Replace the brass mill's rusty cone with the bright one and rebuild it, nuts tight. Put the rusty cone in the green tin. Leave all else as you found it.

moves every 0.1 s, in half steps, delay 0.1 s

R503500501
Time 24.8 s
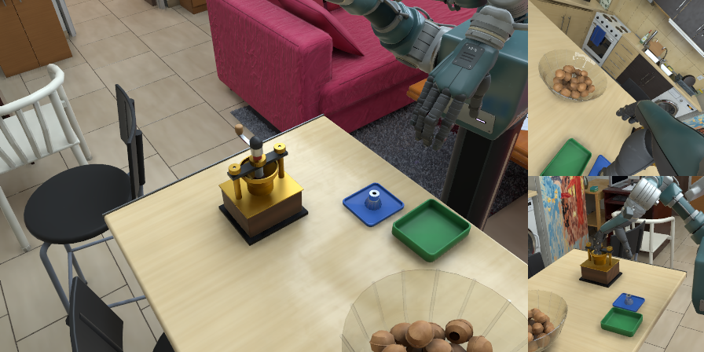C542 R571624411500600499423500436096t515488623i521606624m504606625r487607622l472604602e531583484

R503494501
R503480501e500484500
R504464498e500466500
R504452500e500456500
R504450500e500456500
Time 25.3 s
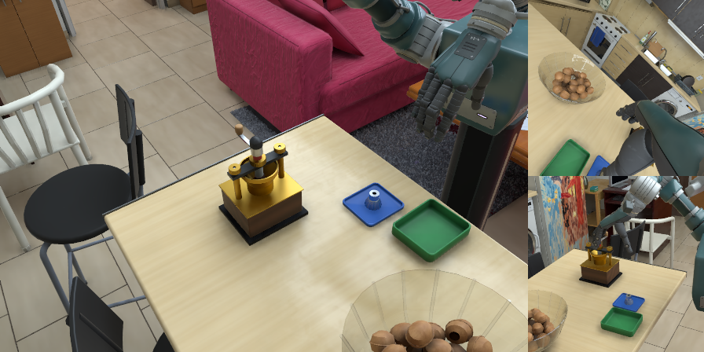C542 R571618410500600499423500436096t515488623i521606624m504606625r487607622l472604602e531579484

R503454501e500458500
R502460499e499460498
R503464501e497462499
R503472501e497464497
R503486501
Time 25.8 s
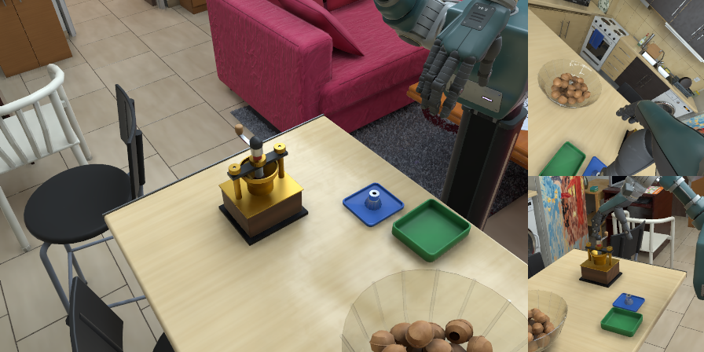C542 R571607411500600499423500436096t515488623i521606624m504606625r487607622l472604602e531568484

hold
hold
hold
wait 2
R504500500499500498500
R511504500499502494500
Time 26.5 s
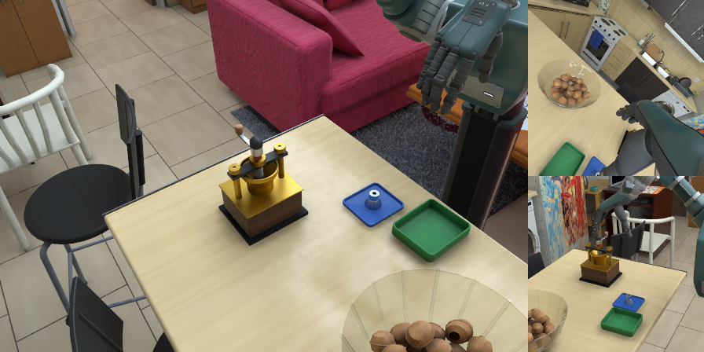C542 R571606411500600499423500436096t515488623i521606624m504606625r487607622l472604602e531565484

R516510497499504487500e500500500
R524514496498508481500e501498502
R531516497498510475500e499498503
R538520496498514466500e497500503
R546520495499518459500e497500503
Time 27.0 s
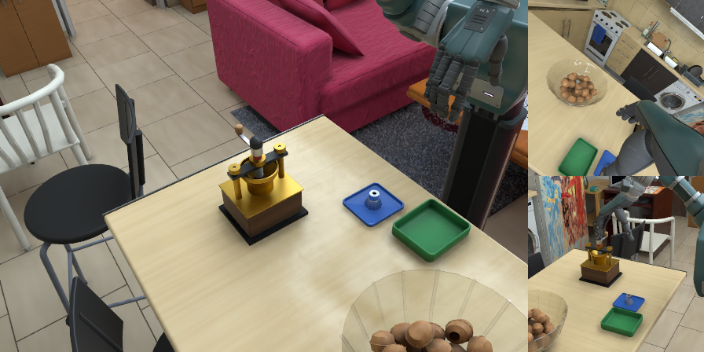C542 R576609410514599498421510440096t515488623i521606624m504606625r487607622l472604602e530565484

R552518494498522452500e497500503
R558516492501528447500e497500503
R562510492502536440500e496502506
R565502489506544434500e496502506
R566494486509550428500e494500507
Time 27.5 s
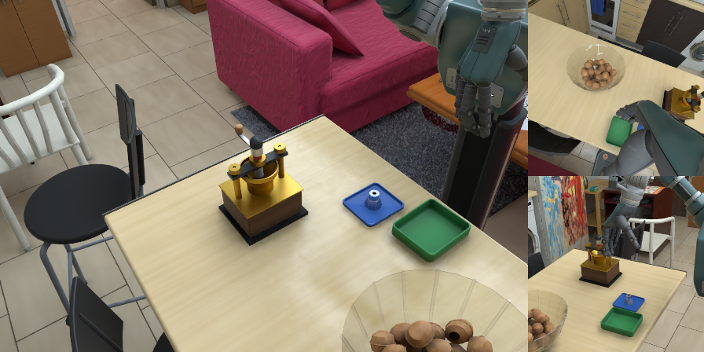C542 R591613407554583489421546459096t515488623i521606624m504606625r487607622l472604602e530565485

R561486479513556422500e494500507
R556476473518564418500e493502510
R545464464523572413500e495502509
R531456456529578408500e493502510
R513452446534582404500e493502510
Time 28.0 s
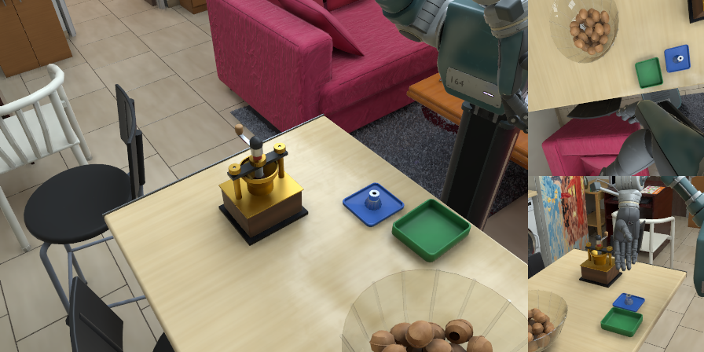C542 R607606400583534456464593503096t515488623i521606624m504606625r487607622l472604602e530565487

R492450438538586400500e493502510
R467452431543590395500e493502510
R441458428548592391500e493502510
R417468427548594387500
R396480433547596385500
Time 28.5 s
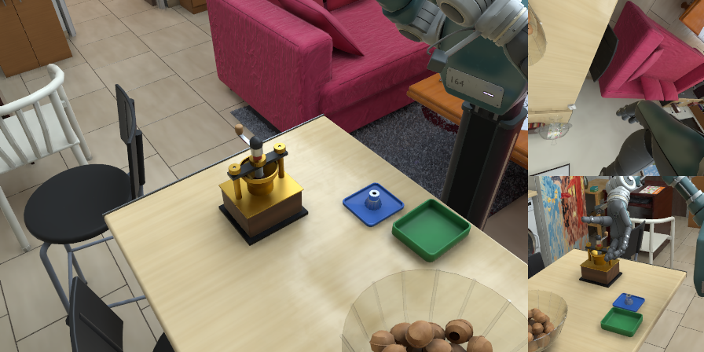C542 R600593381537499407565571525096t515488623i521606624m504606625r487607622l472604602e529564490

R378498443545598381500
R364514456541600381500
R354532471537602381500
R350546488530602381500e494504505
R357562503524604386500e497502499
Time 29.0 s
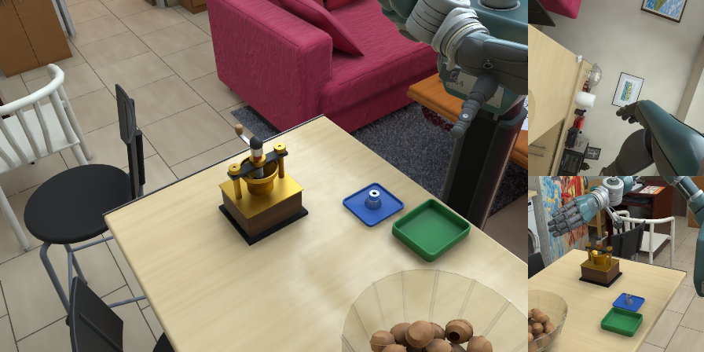C542 R564595367467541415586475455096t515488623i521606624m504606625r487607622l472604602e528564492

R369572515518606393500e503500492
R379578532515608401500e506500489
R383576552509610413500e505500491
R387568570505614423500e504498494
R396562586504614435500e503498497
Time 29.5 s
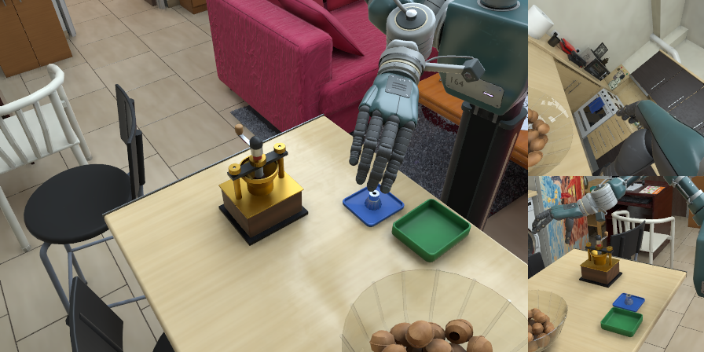C542 R529616375471587461470453417096t515488623i521606624m504606625r487607622l472604602e528564491

R407552596502612446500e502498499
R415536604502606460500e500498504
R422516609502600471500e499498512
R432504612503592477500e496498515
R443498609505584482500e496498515
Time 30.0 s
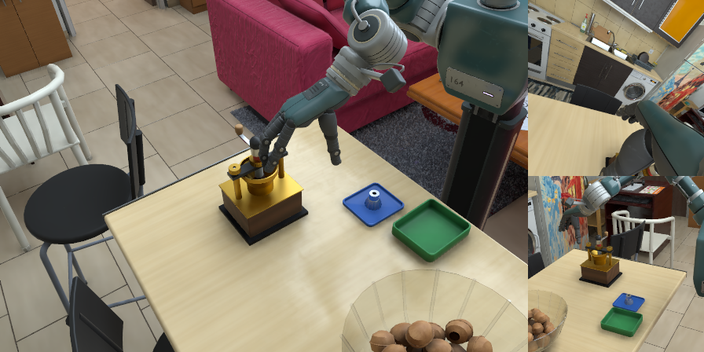C542 R504628401489598482402487488096t515488623i521606624m504606625r487607622l472604602e528563494

R458494602506578484500
R474492593508570488500
R483492584509562490500
R491490574508552492500
R495490563508544492500
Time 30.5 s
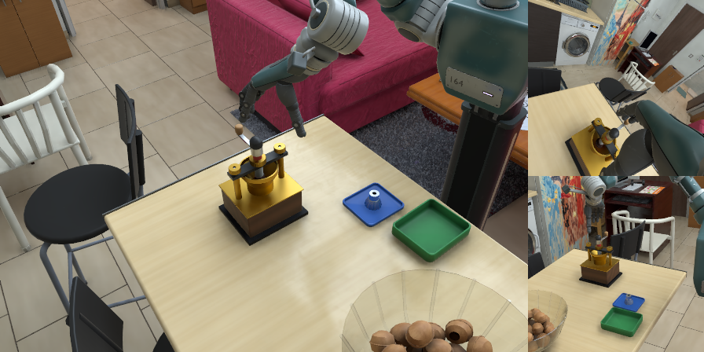C542 R493627428495600492415500553096t515488623i521606624m504606625r487607622l472604602e526563499

R501490552508538492500
R503490540506530495500
R503492531505522498500
R505494522505514498500
R505496511504508498500
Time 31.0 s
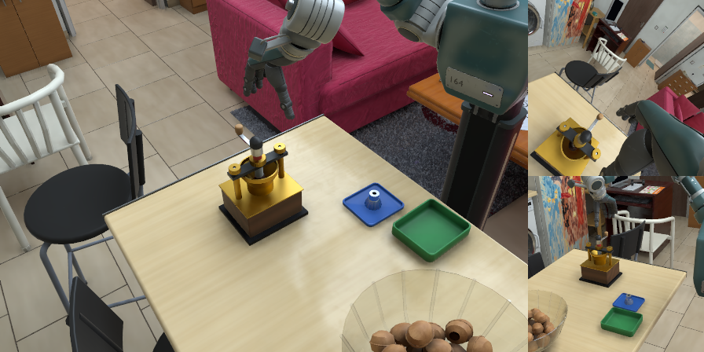C542 R493625441499600499437500578096t515488623i521606624m504606625r487607622l472604602e526563502

hold
hold
R503500501500500500500
hold
hold
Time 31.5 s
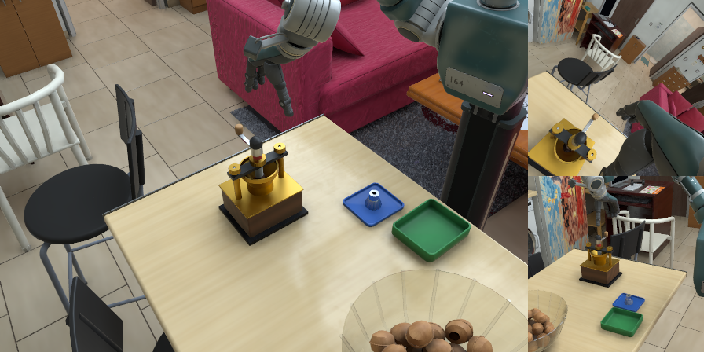C542 R493625443500600500440500580096t515488623i521606624m504606625r487607622l472604602e526563502

R504498498i499500500m500491500r500498500
Ri497500500m500470494r500475500l501490505
Ri495500500m501448474r501445484l504460505
Ri495500500m502450454r502441459l507438483
Rm502471458r502463446l506449456
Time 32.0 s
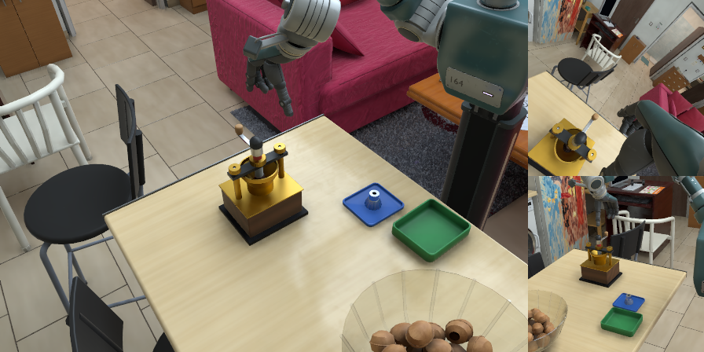C542 R493625443500600500440500580080t515488623i517605624m505561609r488563614l474576610e526563502

Rr501488463l503477457
Rl500498474
Rm500499498r500501497l500500494
Rm500500499r501500498l501500498
Rl501500498
Rr500500499
hold
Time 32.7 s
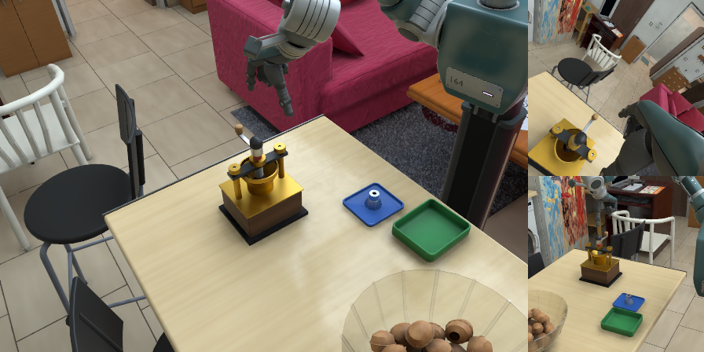C542 R493625443500600500440500580072t515488623i515605624m506544575r490540566l479538561e526563502

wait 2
R497496497t500502501i500494502
R489496494t500507502i500487502
R475508489t500512501i500484501
R467524486t500513501i500488500
R467536486i500490500
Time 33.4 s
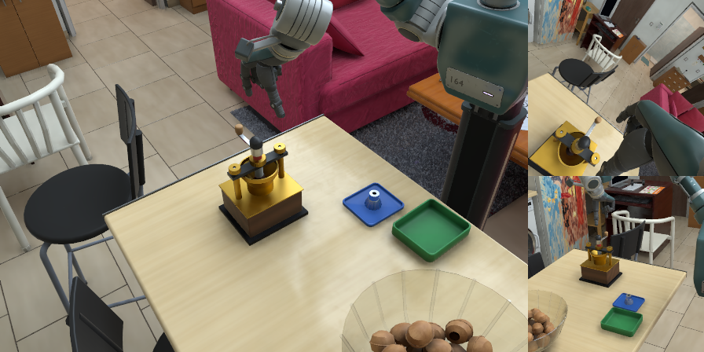C542 R489626441500600500440500580056t515496624i515590626m506544574r490540566l479539560e525564500

R475540489i500489500
R489534494i500489500e492514486
R498524496t500502498i500490500
R504514498t500507499i500495500
R504508498t500510500i500497500
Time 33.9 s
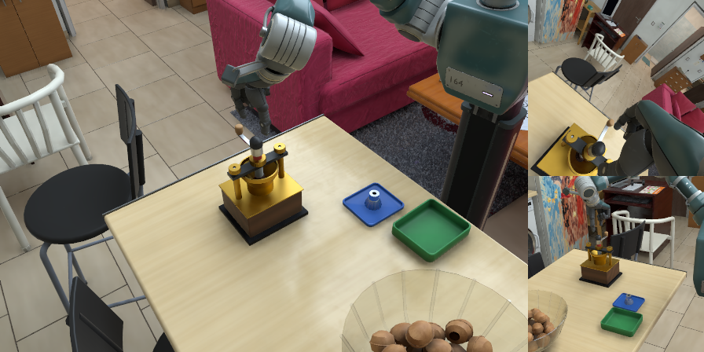C542 R484635439500600500440500580039t515505625i515575626m506544574r490540566l479539560e522568496

R503504501t500511500
Rt500506500
Rt500511498i501487497m500500499r500500499l500501499
Rt500501500i500499500m500500499r500500501
R504498498t500501500i500501500m500499500
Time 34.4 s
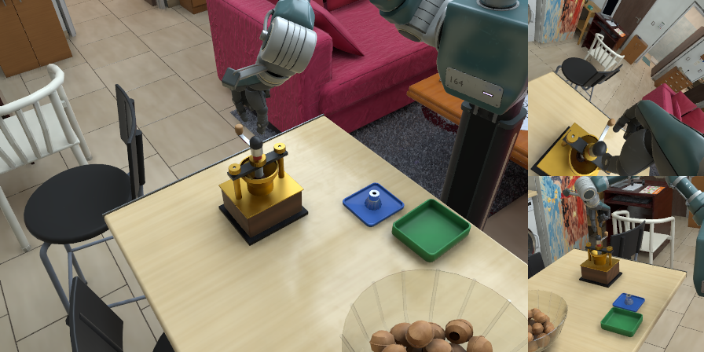C542 R484636439500600500440500580021t515520624i516567624m506544574r490540565l479539559e521569496

Rt499500501i499507501m500500501r500500501
R504502498t500504500i499500500l500500501
R505506498t500506499i500493499m500500499r500500499l500499500
R505508498500498500500t500503500i500498500m499500500
R505510498t500508499i501493499m500500499l500500499
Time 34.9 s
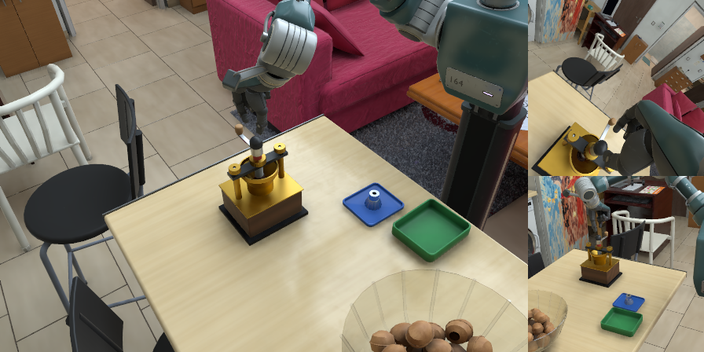C542 R484636439500600500440500580018t515523624i515568625m506543574r490540566l478539559e521569496

R505510498t500500501i500503501m500500501l501500500
R505510498
R505510498r500500501
R506510499
R504510500
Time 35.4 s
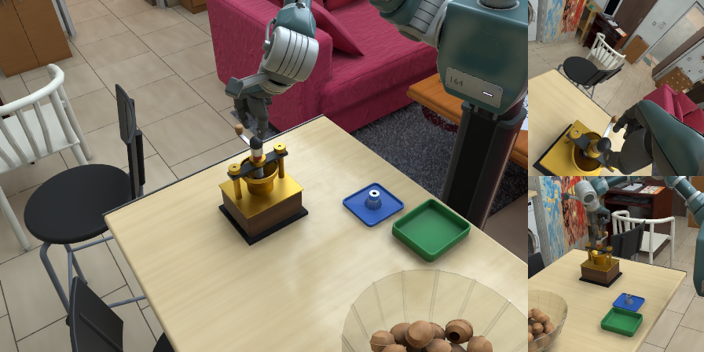C542 R484639438500600500439500579018t515524625i515570626m506543575r490540566l479539559e521570495

R503510501
R502512499
R504512498
R504510498
R504510500
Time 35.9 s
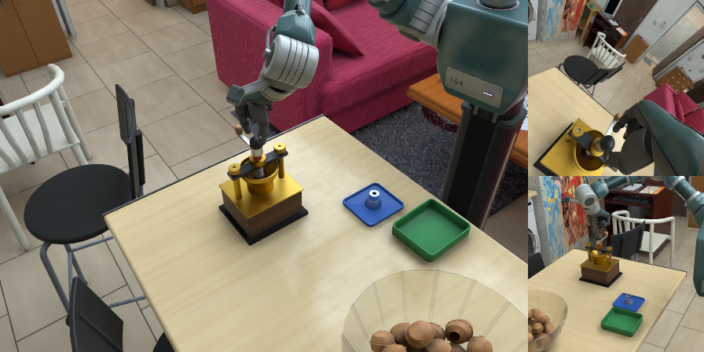C542 R484643438500600500439500579018t515524625i515570626m506543575r490540566l479539559e520572495

R504510500
R503510501
R503510501500498500500
R504512500t500503500i500498500
R504510500t500508500i500494500
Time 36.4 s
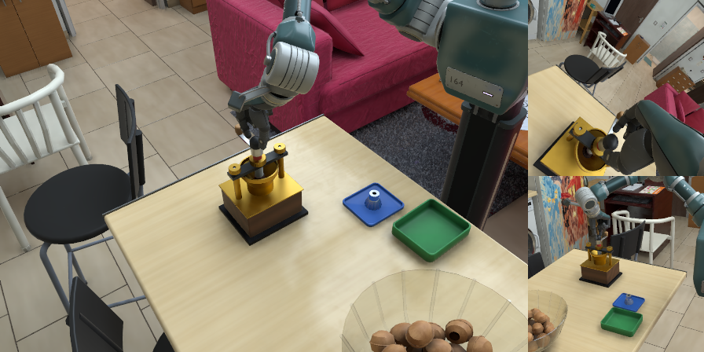C542 R484646438500600500439500579018t515524625i515570626m506543575r490540566l479539559e519573495

R504508498i500494500
R502504499t500502499i500493499
Rt501508497i501492497m500500499r500500499
Rt502519494i503482494m500500497r500500497l500501498
Rt503523493i503480493l500500497
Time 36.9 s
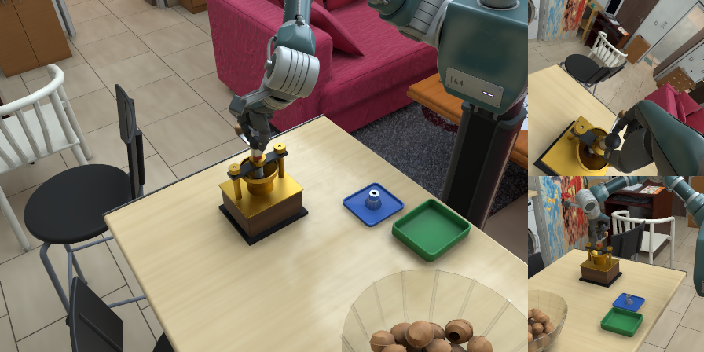C542 R484647438500600500438500579011t514528624i515564625m506543574r490540566l479539559e519573494

Rt502515496i501489497m500500497r500500497l501500497
Rt502516495i501487496m500500497r500500497l501500498
R503500501500496500500t503516496m500500497r500500497l501501498
R503500501500488500500m500500497r500500497l500500498
R503500501500480500500t504519495i503484495m500500497r500500497l500500498e488508518
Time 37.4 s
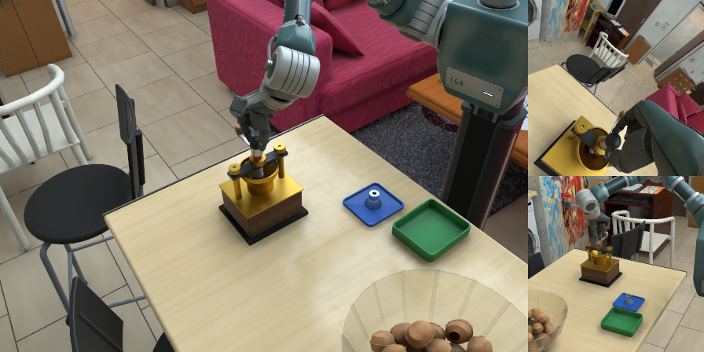C542 R484647438501600500437500577010t514529624i515564625m506544569r490540561l479540555e518573495

R503500501501472502500t503522493i503481494m500500497l500500498e482516528
R503500501500464500500t502524491i504478492m500500497r500501497l500501498
R501500502500454500500t501527490i504476491m500500497e483512540
R500500500500442500500t501529488i505473488l500501499e475522557
R500500500500428500500m500501498r500501499l500501499
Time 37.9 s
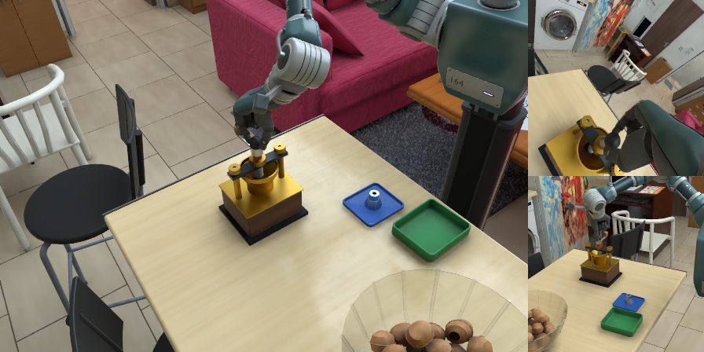C542 R485647438500600500415500553009t517530624i515564625m507544564r490541557l479540552e515575503

R498500501500414500500e477530585
R498500501500402500500i504474489m500501499r499501499l500501499
R498502501499396498500
R499502498499392498500e491542598
R499502498498394501500t504530488r500502499
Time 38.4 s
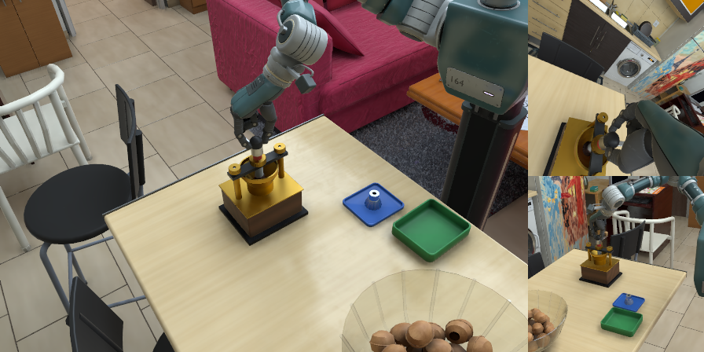C542 R485647439501600501404501473009t513529624i524561625m507545563r490542556l478542551e509584525

R499502498498400501500t507531488
R499502498499406498500t509530488i495476489e494546551
R501502497499410498500t510530488
R501502497499412498500e488550516
R501502497497410499500t508530488e478574501
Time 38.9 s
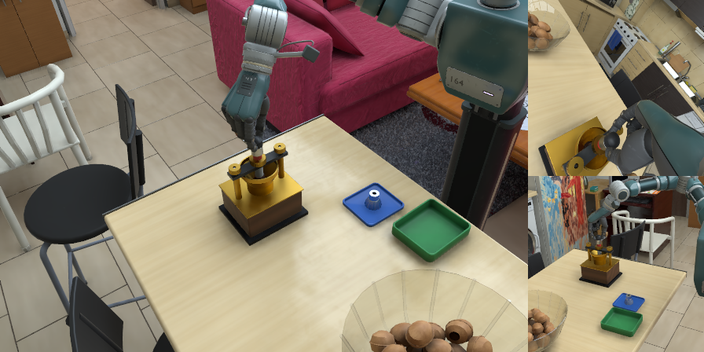C542 R484647438500600501459501409010t515529624i520562625m507545563r490543555l478542551e508595541

R503502497499408498500e474582481
R504502498499404498500e474568457
R505504498499396498500
R506502499499394498500
R506502499499394498500
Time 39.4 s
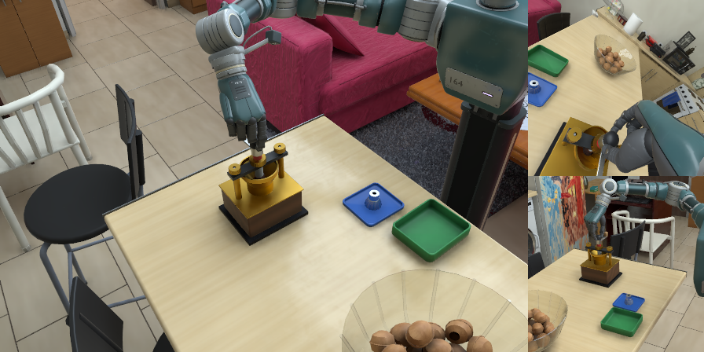C542 R484647438499600500543501410010t521529624i519563625m507545563r490543555l478542551e502611533

R506502499499408498500t500515495i500486495e491504410
R506502499499432498500t500499500i500499500
R504502500502460499500t500499500i501500500
R504502500t499498500i501501500
Rt500498500i501501500
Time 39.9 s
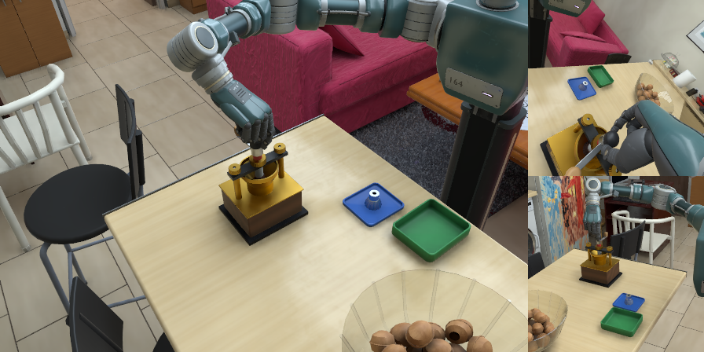C542 R484647438500600500587500450012t521528624i519565626m507545563r490543555l478542551e500612516

R504500500500500500500t499497500i500502500
Rt500496500i501503500
R503498501500508500500t498494500i499505500m500499503r500498502l500499502
R503498503500520500500t496496500i497504500m500499506r500499503l500499503
R502498504500548500500t496498500r500498507l501498506
R503498501501582502500t496500500i497501500m500500506r500500505l500499504e506496578
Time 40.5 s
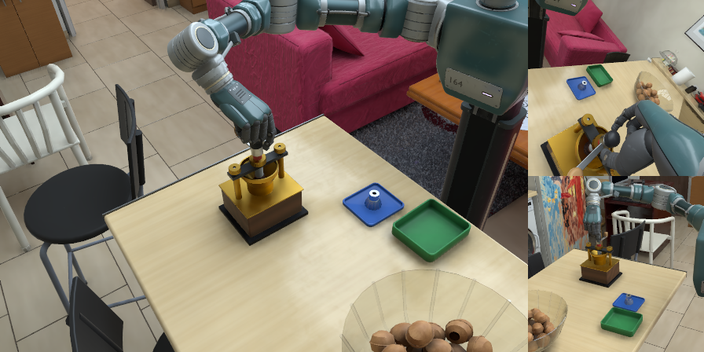C542 R484647438500600500583500445021t519522624i518571626m507544566r490542557l478541552e500612517

R503498501501604502500m500500506r500499503
R503498501499608503500i499501500r500500502l500500502
R503500501498606501500r500500502e518482569
R504498500498600501500r500500502
R504498500498596501500r500500502l501500501
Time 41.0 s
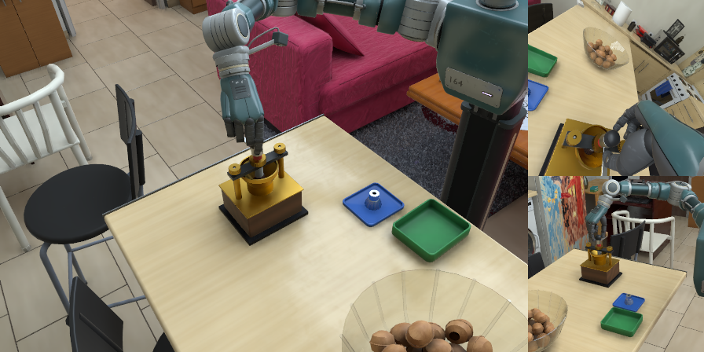C542 R484647439500600501512501401022t515521624i515572626m507544574r490541563l478540558e503610538

R504498498501594502500l501500501
R504498498501594502500r500499501
R504498498501598502500r500499501l500499501e499468472
R503498501500604500500
R504498498501608502500e495458430
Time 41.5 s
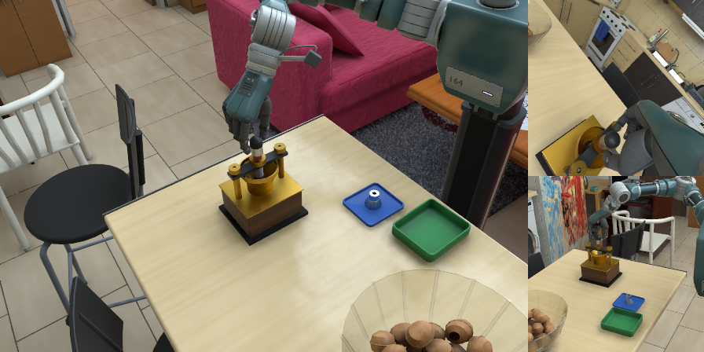C542 R484647439500600501433501426022t515521624i515572626m507544574r490540566l479539559e505603539

R504500498501612502500
R504498498501614502500t500501500i500498499
R504498500501614502500t500507499i500492498m500500499r500500499l501500499e501476394
R506498499503612501500t500504500i500495500m500500501r500501500l501500500e514462393
R506498499503610501500t500508501i500492501e532442394
